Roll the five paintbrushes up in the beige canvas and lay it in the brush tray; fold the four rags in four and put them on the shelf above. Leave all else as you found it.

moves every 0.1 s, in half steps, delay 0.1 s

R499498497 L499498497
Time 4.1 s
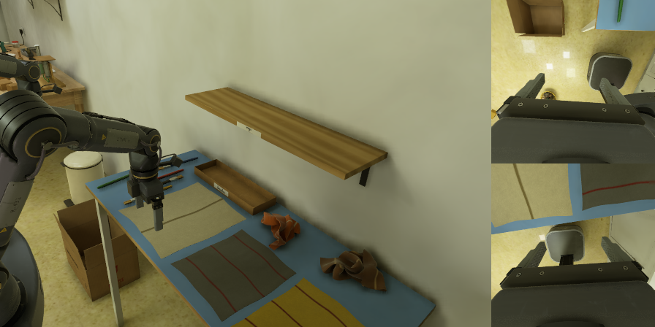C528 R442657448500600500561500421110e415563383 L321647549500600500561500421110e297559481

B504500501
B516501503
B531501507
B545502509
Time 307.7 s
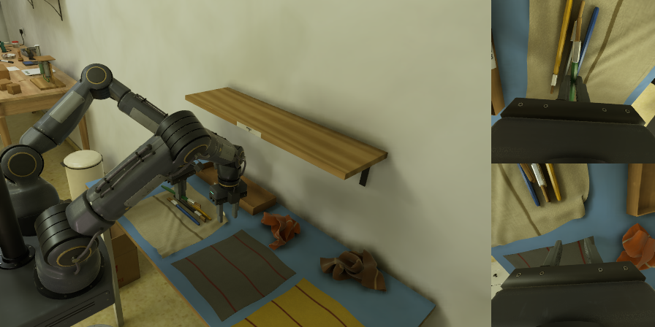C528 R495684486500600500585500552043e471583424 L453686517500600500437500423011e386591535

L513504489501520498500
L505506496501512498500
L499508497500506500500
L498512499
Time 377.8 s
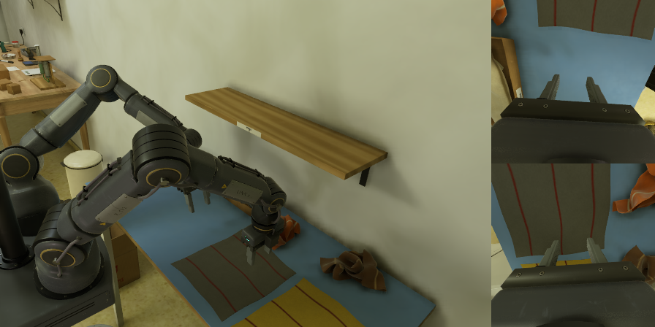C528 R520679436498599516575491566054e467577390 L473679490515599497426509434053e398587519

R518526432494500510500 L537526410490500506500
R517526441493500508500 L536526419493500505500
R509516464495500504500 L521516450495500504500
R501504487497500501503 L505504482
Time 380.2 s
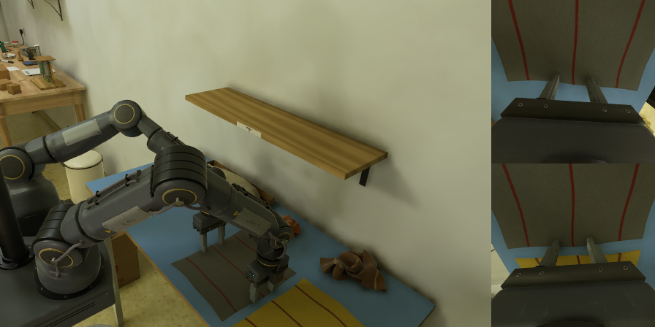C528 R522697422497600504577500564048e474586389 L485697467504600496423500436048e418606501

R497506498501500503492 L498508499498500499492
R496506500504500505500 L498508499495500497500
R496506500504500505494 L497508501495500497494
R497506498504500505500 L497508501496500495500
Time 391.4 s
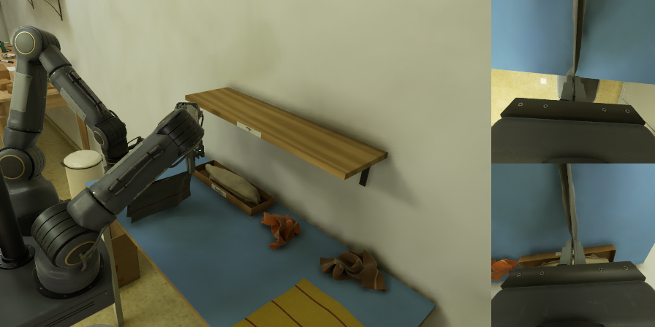C528 R461667528501599513434491575004e465590446 L417667490507598518566509425003e357559507

R530530462512500511500 L531530460513500510500
R529530464515500511500 L529530461513500510500
R529530464514500512500 L528530463514500512500
R529530464515500513500 L529530464514500512500
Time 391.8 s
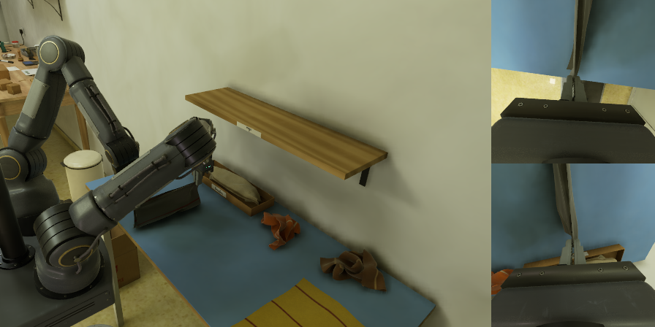C528 R467673521493597522435479573004e473592435 L423674482499596528565521427003e376563501

R529530466515500513500 L529532464514500512500
R529532464515500513500 L529534461515500513500
R529532464515500513500 L528532463515500513500
R529530466515500513500 L529532466514500512500
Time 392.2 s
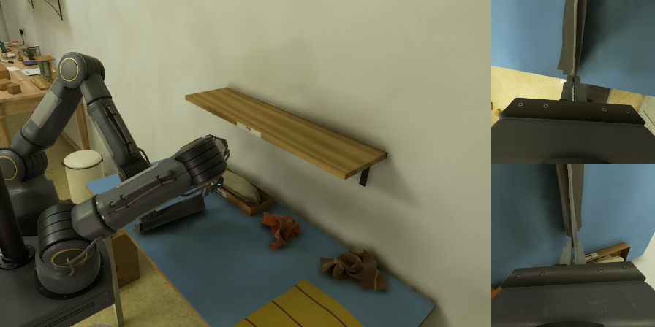C528 R474680513483593532438464570004e480597423 L430680474490592538562536430003e393570491

R528528467515500513500 L529530466514500512500e560554454
R528530467515500513500 L527530465515500513500
R527526469515500513500 L526528466515500513500
R526524471515500513500 L524526470515500513500
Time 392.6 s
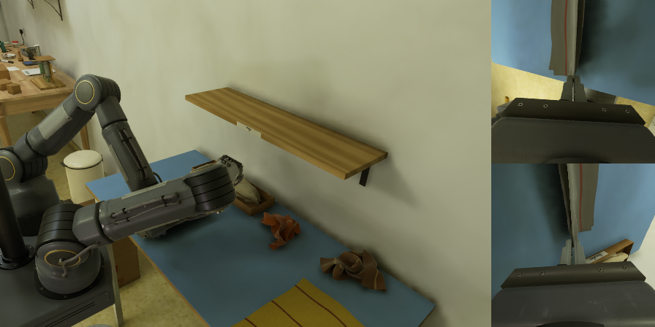C528 R480686507475588541442452566004e487605410 L436686468482587547558548434003e406581480

R526526471516500512500 L524526470514500512500
R524526470516500512500 L524526470514500512500
R522522473514500512500 L521524471514500512500
R513512485509500508500 L513514482509500508500
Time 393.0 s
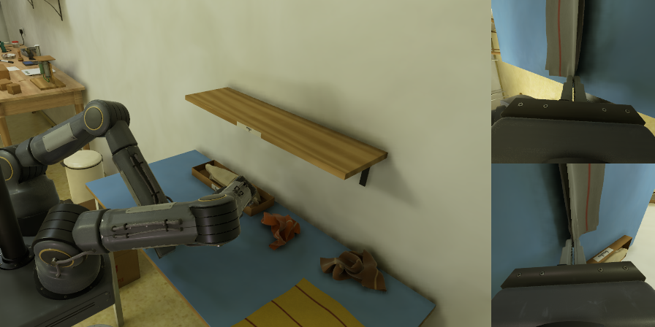C528 R486692500467579551447440560004e490617399 L442692461474579556553560440003e414594469

R503504495
hold
hold
hold
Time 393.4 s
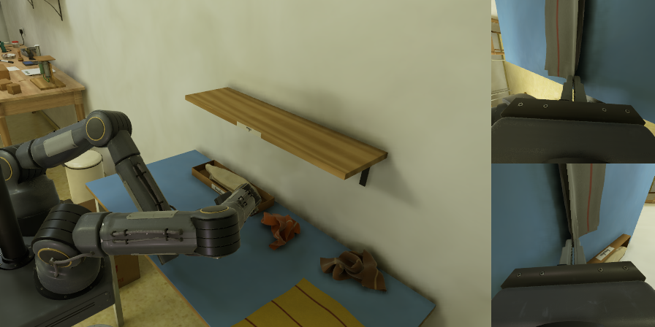C528 R487694498464576554449435557004e491621395 L443694459471575559551564443003e416599464

hold
R499498502500502500504 L496498500500500500510
L496498500500500500505
R498496499500500500508 L498498499500500500509
L499496497
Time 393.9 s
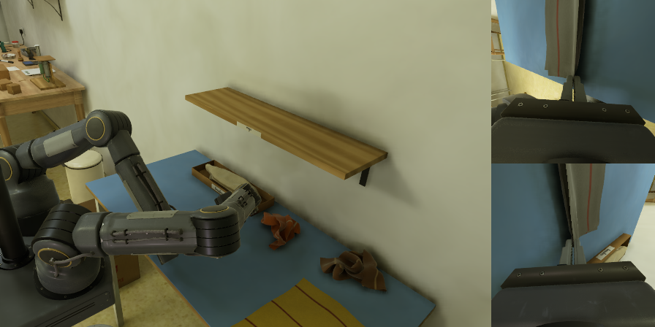C528 R488693498464576554449435557010e491621395 L443694459471575559551564443003e416599464

R499496497500500500506 L499494497500500500513
R499494497 L499494497
R500490496 L500492496500500500511
R504482489 L503484486
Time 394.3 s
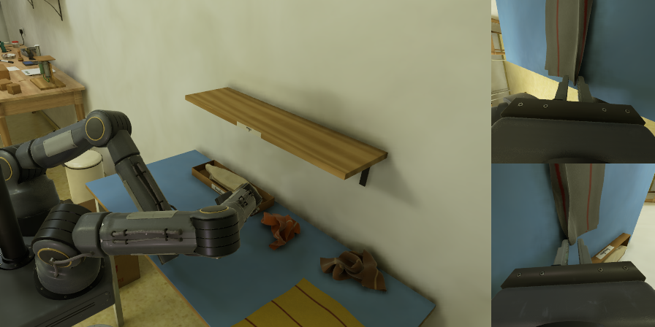C528 R488693497464576554450435557018e491621395 L444693459471575559551564443019e416599464

R510474483e497500480 L507474479
R513468477e498504476 L509468475
R513466477497502501506e494490478 L507466479498502499505
R509470480490512501500 L501470494493514496500
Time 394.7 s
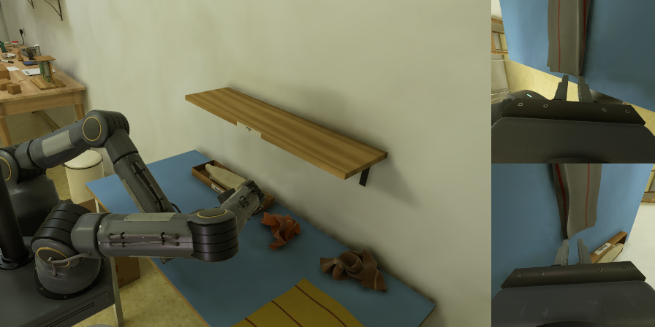C528 R491687494464576554450435557018e490620391 L446688454471575559551564443024e415598462

R503474483485520503511 L490474513488528493504
R499476486483526502500 L481478530484534491500
R497478485481528501503 L477478542484534491504e463434562
R498480483478528502500 L472478553484532491500e457436572
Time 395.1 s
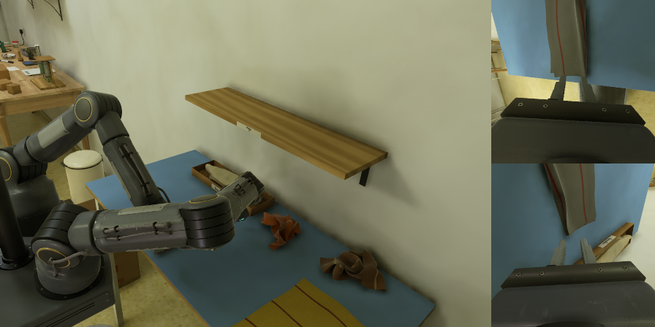C528 R492682490471581551461442571032e487611389 L444683458487582556541556428032e410588467

R497480485480528503504 L468480560484534491504e448436576
R494482485480526503500 L466482564485534489500e441440577
R493484484480526503505 L466482564485534489504
R493486484480528503500 L469484563484534491500
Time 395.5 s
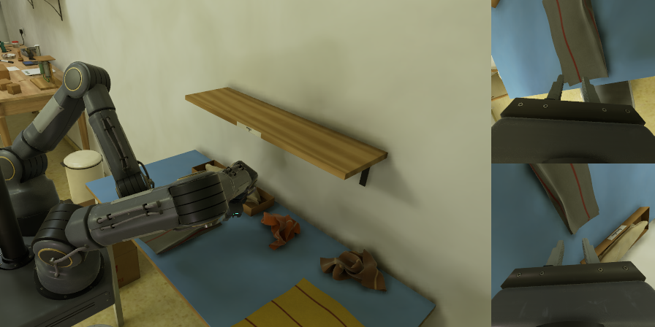C528 R491678487479588543478453585040e483599391 L438679470506588547524545414040e399574483

R492488486480528503503 L475488557484532491504
R489490487480526503500 L484492548484534491500
R486494488480526503503 L491494541486534492503
R485498487484528505500 L498496533488532498500
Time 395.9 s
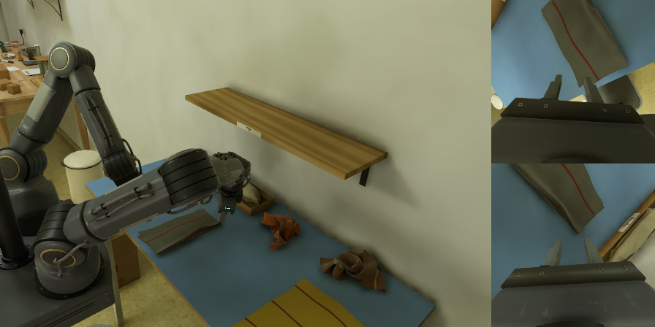C528 R490676484485593534497465594047e478590395 L434677482522592533504533406047e384566498

R485500487488530509500 L503498527488532500500
R482500487491530511500 L510500524487532502500
R479500488491530511504 L510502524487532502504
R477502487492530509500 L509504525487532502500
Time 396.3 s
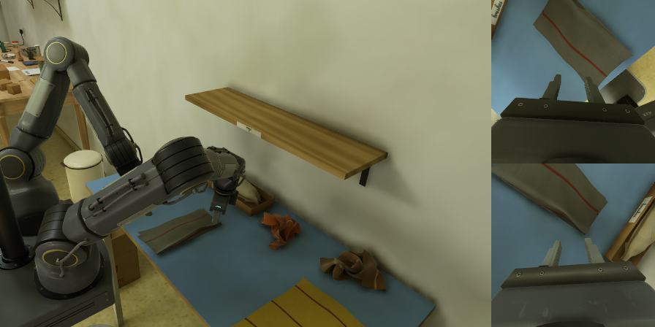C528 R487677481485595529520474595051e475585397 L435677488527594519481524405051e376565509

R476504486491532511500 L510504524488532505500
R474506485491530511500 L512504523489532503500
R474506485490530510505 L514506524487532502505
R470510483490530510500 L514510524487532502500
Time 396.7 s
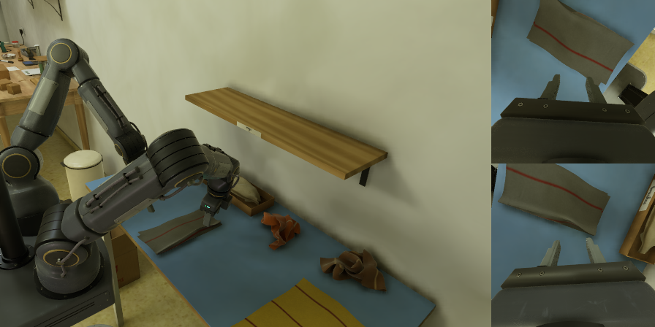C528 R482678478484595526543483589055e472582398 L438678493528596504458515411056e372568519

R468510484491530511500 L516512525487532502500
R469512485491530511500 L517512523487532502500
R467514486491532511504 L519514524487534502504
R464516487492530509500 L521518523489532503500
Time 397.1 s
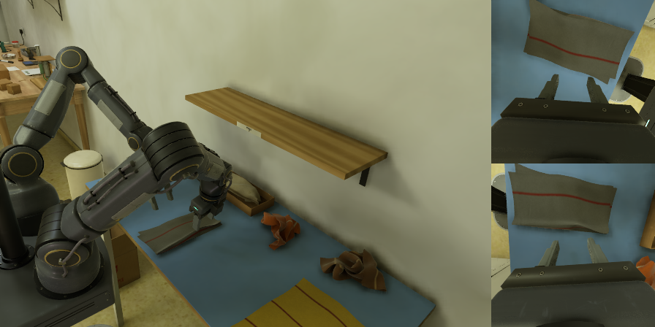C528 R476681475482596523563493578060e470579399 L441681498524596488438506422060e371577532

R464516487492528509500 L520518521489530503500
R475510491494518506500 L512512511493520501500
hold
L498498499500502500500
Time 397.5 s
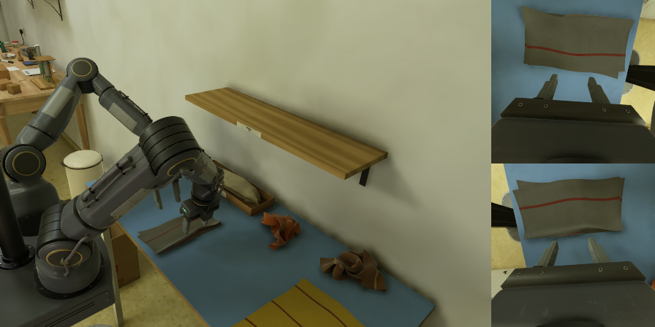C528 R470684473481596522575500566060e468578400 L445684502520595478425500434060e372587542

hold
hold
R488526509498500499500 L509526489503500502500
R480552519495500497500 L518552476507500504500
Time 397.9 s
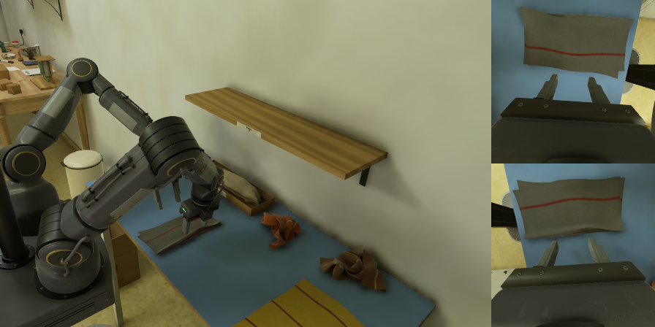C528 R470683473481596522575500566060e468577401 L445684501519596478425500434060e372588542

R480558519494500494500 L520558472506500506500e563528485
R482546515495500493500 L513546477506498506500e551524487
R483530509494500494500 L506530485507498504500
R490518506494500494493 L503520490505500503494
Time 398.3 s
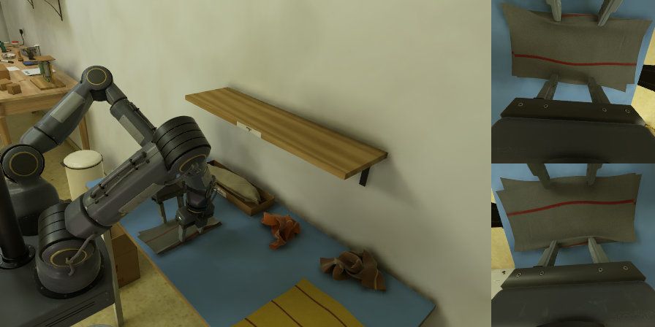C528 R466694477484597519575500566060e472581411 L449695497516597482425500434060e384593539

R496508503 L502508497
R497502501502500501490 L499504497498500499490
R498500499504500505490 L499504497497500496490
R501500498504500505490 L498504499497500496490
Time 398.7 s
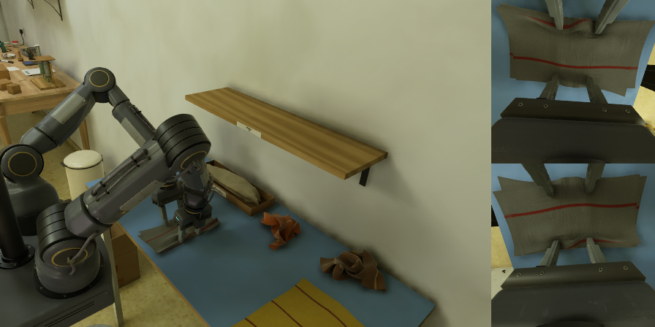C528 R465697478485597517575500566050e472582415 L450697495515597483425500434050e387593538

R498500499503500502500 L498504499495500497500
R498500499503500502490 L497504501495500497490
R498500499503500504490 L497504501496500495490
R501500498503500504496 L497504501497500496495
